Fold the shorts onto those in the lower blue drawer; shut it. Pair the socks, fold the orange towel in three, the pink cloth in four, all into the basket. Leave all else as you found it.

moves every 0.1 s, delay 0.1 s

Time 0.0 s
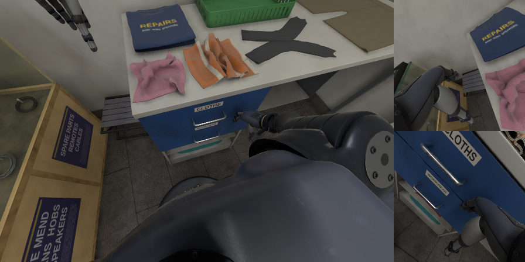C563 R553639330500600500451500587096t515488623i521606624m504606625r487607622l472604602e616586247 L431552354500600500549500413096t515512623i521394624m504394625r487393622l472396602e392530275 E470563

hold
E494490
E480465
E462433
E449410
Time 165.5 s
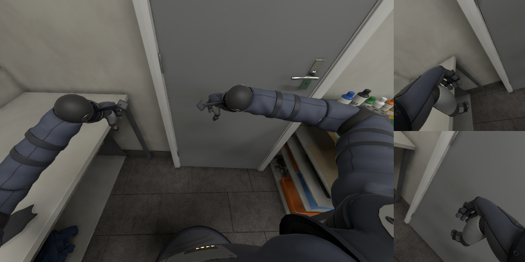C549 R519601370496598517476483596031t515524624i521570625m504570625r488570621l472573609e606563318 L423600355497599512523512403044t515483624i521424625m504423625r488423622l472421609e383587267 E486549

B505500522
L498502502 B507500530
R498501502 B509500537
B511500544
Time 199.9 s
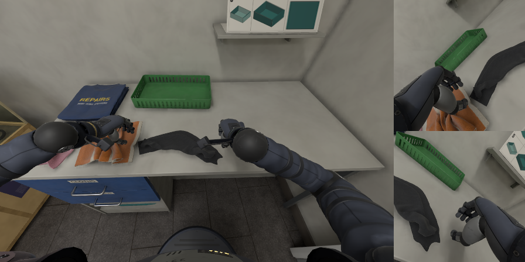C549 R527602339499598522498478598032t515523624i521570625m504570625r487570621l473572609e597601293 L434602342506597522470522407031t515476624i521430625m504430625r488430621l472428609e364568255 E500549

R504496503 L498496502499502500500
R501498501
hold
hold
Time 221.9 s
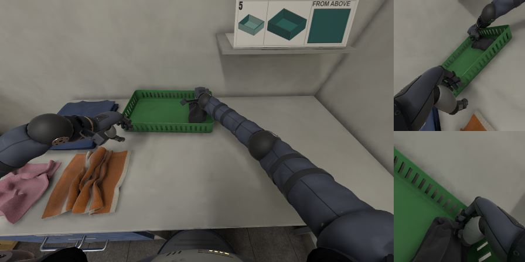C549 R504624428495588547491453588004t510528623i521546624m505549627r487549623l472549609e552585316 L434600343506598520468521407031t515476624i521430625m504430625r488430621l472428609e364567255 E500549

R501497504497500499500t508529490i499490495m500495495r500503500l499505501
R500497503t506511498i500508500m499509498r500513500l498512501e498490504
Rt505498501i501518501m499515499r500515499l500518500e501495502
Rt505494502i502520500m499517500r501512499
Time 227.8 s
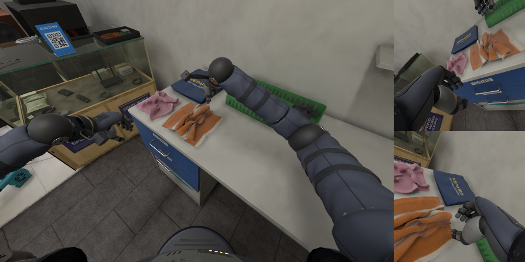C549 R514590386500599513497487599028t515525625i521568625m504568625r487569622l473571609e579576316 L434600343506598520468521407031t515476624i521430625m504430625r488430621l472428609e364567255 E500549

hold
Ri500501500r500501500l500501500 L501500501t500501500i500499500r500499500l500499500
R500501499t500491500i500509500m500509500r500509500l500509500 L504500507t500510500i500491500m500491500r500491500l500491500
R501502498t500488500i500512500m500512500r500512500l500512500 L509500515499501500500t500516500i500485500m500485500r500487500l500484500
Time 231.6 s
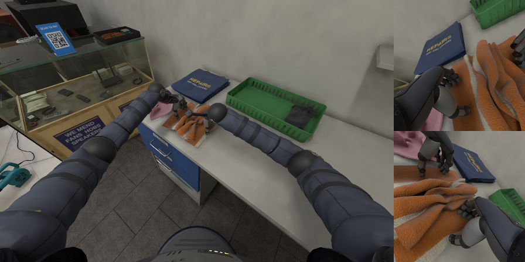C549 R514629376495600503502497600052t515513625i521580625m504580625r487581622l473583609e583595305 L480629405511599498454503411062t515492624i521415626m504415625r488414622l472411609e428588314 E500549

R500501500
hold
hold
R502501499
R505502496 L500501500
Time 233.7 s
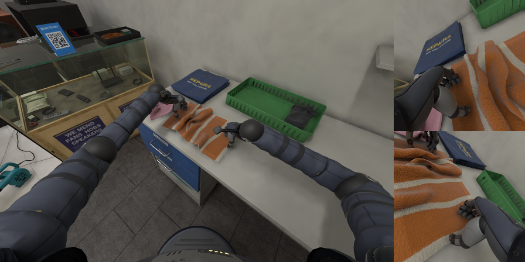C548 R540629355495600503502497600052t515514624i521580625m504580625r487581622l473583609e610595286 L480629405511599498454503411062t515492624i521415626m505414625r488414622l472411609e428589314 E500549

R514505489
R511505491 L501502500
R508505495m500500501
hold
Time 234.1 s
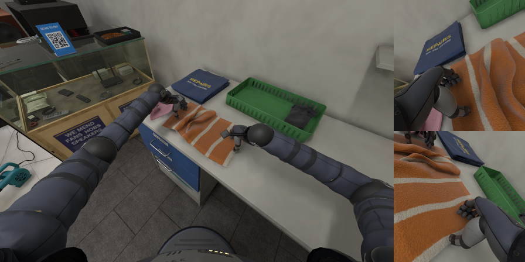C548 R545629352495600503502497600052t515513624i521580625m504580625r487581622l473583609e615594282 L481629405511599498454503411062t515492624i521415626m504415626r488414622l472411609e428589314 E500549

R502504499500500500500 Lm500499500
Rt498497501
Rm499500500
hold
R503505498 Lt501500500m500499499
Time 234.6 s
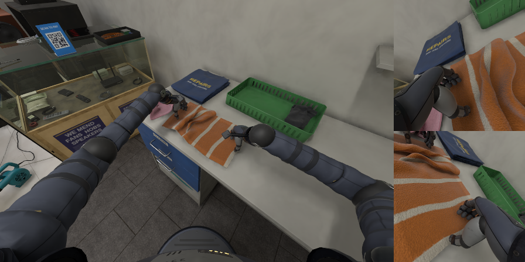C548 R545629352494600503502497600052t514513625i521580625m504580626r487581622l473583609e615594282 L480629405511599498454503411063t515492624i521415626m504414626r488414622l472411609e428589314 E500549

R506505496500499500500 L500503500
R509504493500498500500 Lm501499500
R513504490500498500500t498496499m500500499
R515504488500497500500
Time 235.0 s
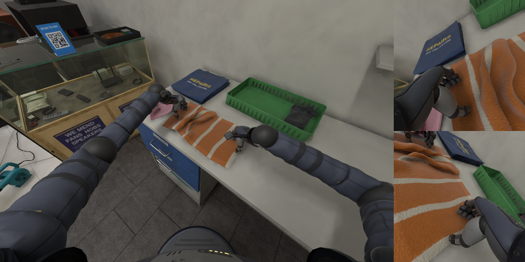C548 R547629349494600503500497600053t515513625i521580625m503580626r487581622l473583609e618592278 L480629405511599498454503411063t515492624i521415626m504414625r488414622l472411609e428589314 E500549

R517504487500496499500t498497499 Lt502501501
R517504487500496499500 Lm500501500
R517504487500497500500t499499500
R517504487500497500500 Lt501501500r500503500l500502500
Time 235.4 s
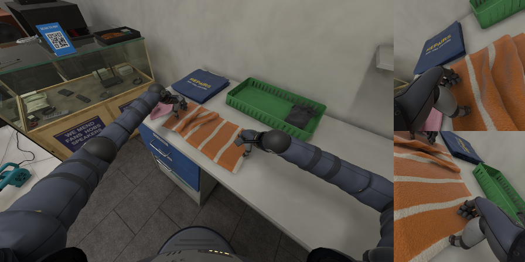C548 R555629343495600503494497600053t515512624i521580625m504581625r487581622l473583609e625587270 L480629405511599498454503411063t515492625i521415626m505414625r488414622l472411609e428589314 E500549

R517504487499496500500 Lt500495500i500503500r500505500l500506500
R518504487499496500500m501500501 L500502500t500489499i500506500m500503500
R518504486500497500500 Lt501485499i500508500m500504500r500503500
R517504487500497500500 Lt501488499m500505500r500504500l500503500
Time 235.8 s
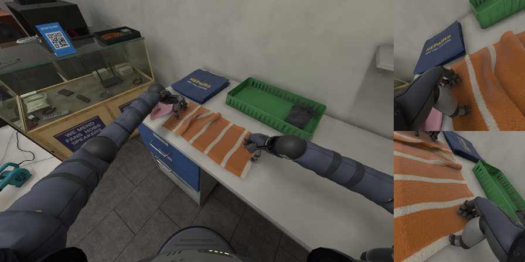C548 R561629338494600502490498599053t516513624i521581625m504581625r487581622l473583609e632579262 L480629405511599498454503411054t515486625i521419626m505416625r488418622l472417609e428589314 E500549

R516504488500497500500t497498500 L501503501t500494499i500505499m500506499r500507500l500506500
R514504489500497500500m500499500 Li500504500m499507500r500508500l500508500
R511504492 Lt499500500r500506500
R507504495499499500500t497498501m499498500 L500502500t500501500i500501500r500504500l500504500
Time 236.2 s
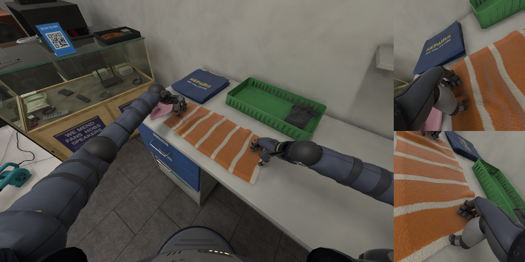C548 R567629333494600502485497599053t515513624i521580625m505581625r487581622l473583609e635572256 L481629405511599498454503411040t516478624i521425625m504422625r488426622l472425609e428589314 E500549

Li500501500m500503500r500503500l500503500
R502504499 Lr500503500
hold
Ll500501500
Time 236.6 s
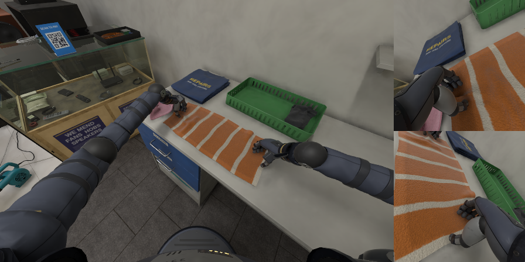C548 R568629332494600501485498599051t515514625i521580625m504580625r487581622l473583609e636571255 L481629405511599498454503411038t516479624i521427625m504425625r488431622l472428609e428589314 E500549

Rt498496500
R502500500t498495499i500501500m500501500r500501500l500501500 L500498500t500502501r500499500
R502492500t498494499 L500490500t499505501i500496500m500498500r500495500l500495500
R501482502501499500500 L502480498500499500500t500507501i500493500m500494500r500489500l500489500
R501473504t501500500m500501500 L504471494500498500500t500507500i500493500m500494500r500489500l501489500
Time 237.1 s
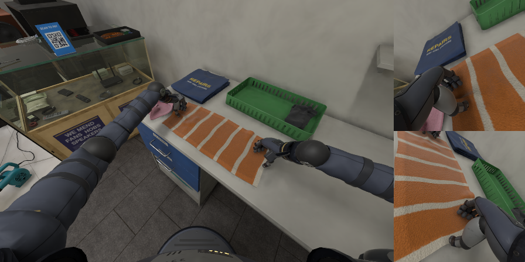C549 R568624333494600501484498599057t513509624i521581625m504581625r487582622l473584609e636569255 L481623404511599498455503411048t515484625i521422625m504421625r488423622l472421610e427587314 E500549

R503473509500496500500t501503500 L507470486500495500500m500496500
R504478518500492501500t502503500 L512474475501490499500
R504484524500490502500 L515481467501487499500
R504489525500489501500 L515486465501485500500
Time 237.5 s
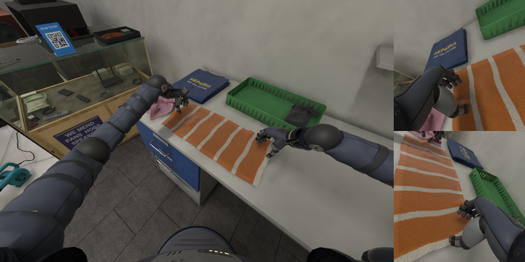C549 R570616340493600501474498597055t515511624i521581625m504581625r487582622l473584609e636567257 L485614394512599501467505406054t515488624i521419625m504419625r488418622l473417610e422589312 E500549

R503491525500489501500 L516489465501484500500
R502493524500489502500 L517492465501484499500
R500494523500488502500 L518494465500485499500
R499496521500489501500 L518495465500485499500
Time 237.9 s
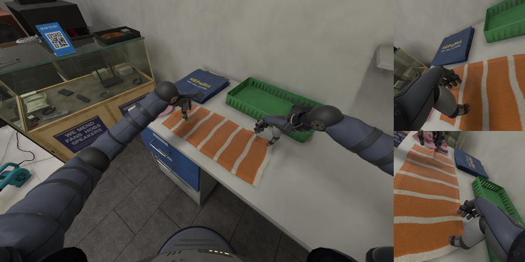C549 R571612350490600499458497591055t515512624i521581625m504581625r487582622l473584609e633571265 L493609379512599506491507401054t515488624i521419625m504419625r488418622l473417610e423595309 E500549

R497498519500490501500 L520497467500484500500e517507500
R495499517500490501500 L521499468499484500500e521503503
R494500516500491501500 L523500470498485500500e521497507
R493501514500492501500 L524501471498485500500e520490511
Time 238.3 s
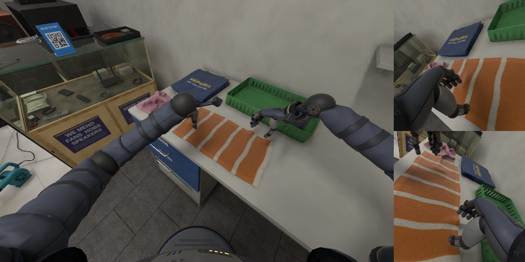C549 R569612358489599497445497583055t515512624i521581625m504581625r487582622l473584609e629575273 L501609364511599508515506401054t515488624i521419625m504419625r488418622l473417610e431597309 E500549

R492501513500492500500 L524501472499484500500e522486512
R491502512500492500500 L523502473499484500500e524486511
R491502512500492501500 L524503473498485499500e524478514
R491503512499493500500 L525503473498485499500e520455523
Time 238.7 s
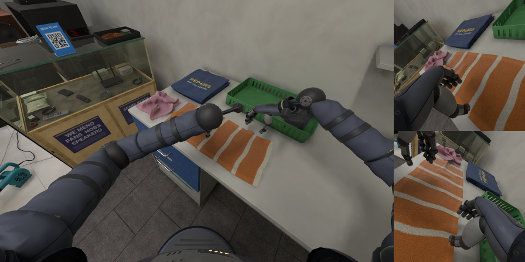C549 R565613364489599495434497575055t515512624i521581625m504581625r487582622l473584609e624578280 L512610352510599509538505408054t515488624i521419625m504419625r488418622l473417610e441589315 E500549

R491503513499493500500 L523504475498484500500e522440525
R491504512499493500500 L521505476498484500500e528444518
R490506512500493500500 L522508475498484499500e535460508
R489509512500493500500 L522511475498484499500e538474501
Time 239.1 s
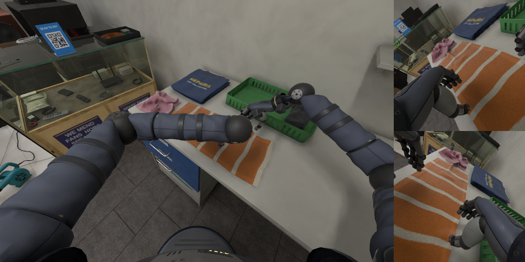C549 R561615370489599492426497567055t515512624i521581625m504581625r487582622l473584609e618580288 L523613339507599510562503422054t515488624i521419625m504419625r488418622l473417610e454567322 E500549

R491516510500494500500 L517518480499487500500e531490497
R494525506500496500500 L510527489499492500500e520507495
R496527503 L505530495499496499500e510515495
R498522501 L501525498e505514496
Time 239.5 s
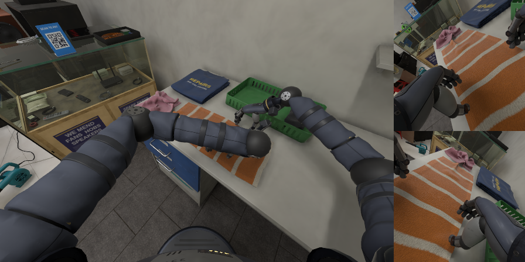C549 R558625372490599491422498563055t515512624i521581625m504581625r487582622l473584609e613584291 L527624334506599510571502429054t515488624i521419625m504419625r488418622l473417610e463568320 E500549

R499513500500500500500 L500515499500500500500e501508498
R500505500 L500506499
hold
hold
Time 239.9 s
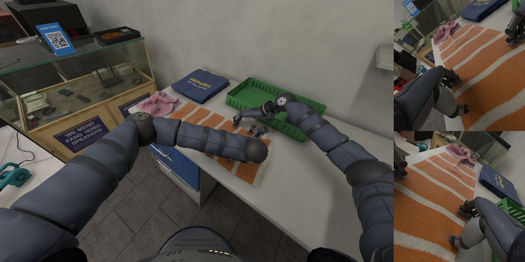C549 R558628373490599491422498563055t515512624i521581625m504581625r487582622l473584609e613585291 L527627334506599510571502429054t515488624i521419625m504419625r488418622l473417610e464570320 E500549

hold
R499502499 L500501500
R499504499 L500502500
R499504500 L500502500
R500504500 L500502500
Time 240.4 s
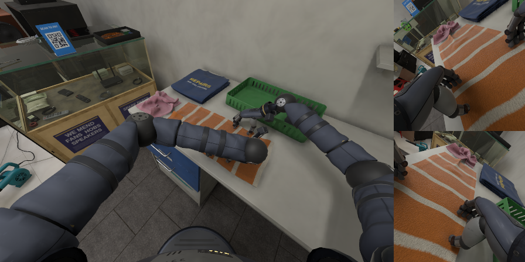C549 R558629372490599491422498563055t515512624i521581625m504581625r487582622l473584609e612586291 L527628335506599510571502429054t515488624i521419625m504419625r488418622l473417610e464570320 E500549

R500504499
R500503499 L500501500
L500502501
hold
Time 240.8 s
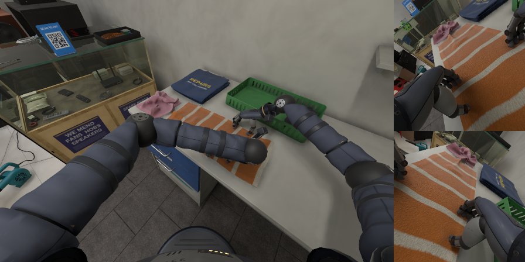C549 R558629373490599491422497563055t515512624i521581625m504581625r487582622l473584609e612586291 L527628335506599510571502429054t515488624i521419625m504419625r488418622l473417610e464570320 E500549

R500504499 L500501500
Rt500501500 L500501500
Rt500501501 L500502500
Rm501500501 L500503501
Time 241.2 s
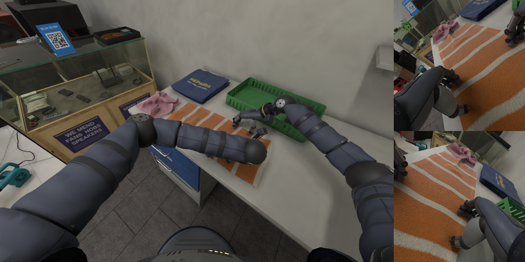C548 R558629373490599492422497563055t515512624i521581625m504581625r487582622l473584609e613586290 L527629335506599510571502429054t515488624i521419625m504419625r488418622l473417610e464571320 E500549

Rt500501501 L500504501
R499505499
Rt500501500 L500503501
R500505500
hold
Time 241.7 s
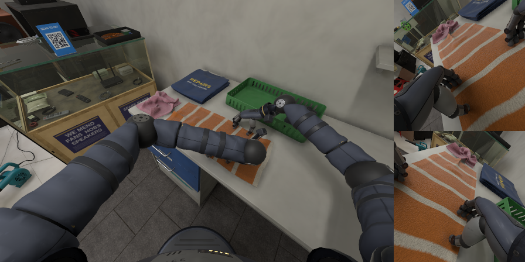C548 R558629373490599492422497563054t515512625i521581625m505581625r487582622l473584609e613586291 L527629335507599510571502429054t515488624i521419625m504419625r488418622l473417610e464571320 E500549

Rm500501500 Lt500499500
Rt501504500i500496500m500496500r500496500l500497500 Lt500494500i500504500m500504500r500504500l500503500
Rt500505500i500495500m499495500r500495500l500496500 Li500505500r500505500
Ri500495500r500495500l500496500 L500504501i500505500m500505500r500505500l500503500
Ri500495500m500495500r500495500l500496500 Lt500495500i500505500m500504500r500505500l500503500
R500506500t500505499i500495500m500495500r500495500l500496500 Li500505500m500504500r500505500l500503500
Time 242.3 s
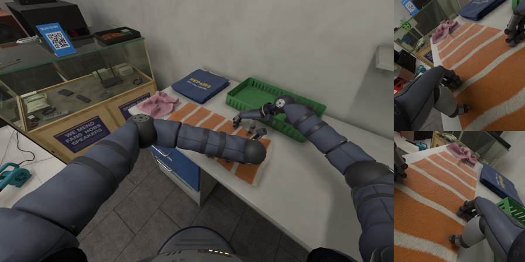C548 R558629373490599492422497563047t515514625i521575625m504577625r487576622l473578609e612586291 L527629335507599510571502429046t515485624i521425625m504423625r488424622l473421610e464571320 E500549

Ri500496500m500495500r500494500l500496500 Li500505500m500504500r500505500l500503500
Rt500505500i500496500m500495500r500494500l500496500 Lt500495500i500505500m500504501r500505500l500503500
Rt500505500i500496500m500495500r500494500l500496500 Li500505500m500504501r500505500l500503500
Rt500505500i500496500m500496500r500494500l500496500 Lt500495500i500506500m500504500r500505500l500503500
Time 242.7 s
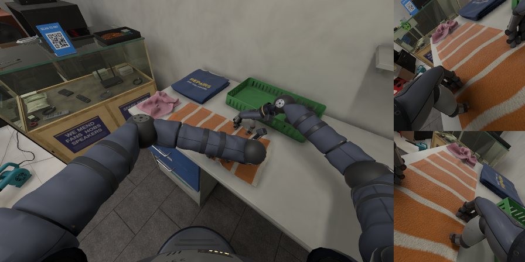C548 R558629373490599492422497563039t515517624i521570625m504572625r487570622l472574609e612586291 L527629335507599510571502429040t515484624i521430626m504427625r488429622l473424610e464571320 E500549

Rt500506500i500496500m500496500r500494500l500495500 Lt500494500i500506500m500505500r500505500l500504500
Ri500496500m500496500r500494500l500495500 Li500506500m500505500r500505500l500504500
Rt500506500i500496500m500496501r500494499l500495500 Lt500494500i500506500m500504501r500506500l500504500
Rt500506500i500496500m500496501r500493499l500495500 Lt500493500i500506500m500504501r500506500l500505500
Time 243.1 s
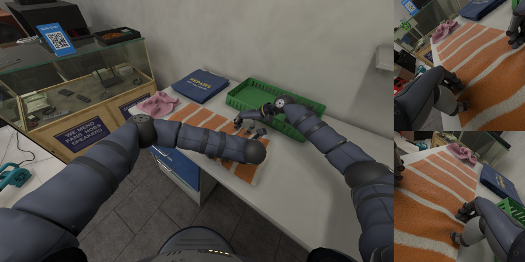C548 R558629373490599492422497563029t515521625i521565625m504566625r487563622l472567609e612586291 L527629335507599510571502429030t515480625i521438626m504434625r488436622l473429610e464571320 E500549

Rt500507500i500496500m500496501r500494500l500494500 Li500507499m500505500r500506500l500505500
Rt500507499i500495500m500495500r500495500l500494500 Lt500493500i500507500m500505500r500506500l500505500
Rt500507499i500495500m500495500r500495500l500494500 Lt500493500i500506500m500505500r500506500l500506500
Rt500506500i500495500m500495500r500494500l500494500 L500504500t500492499i500506499m500505500r500506499l500506500
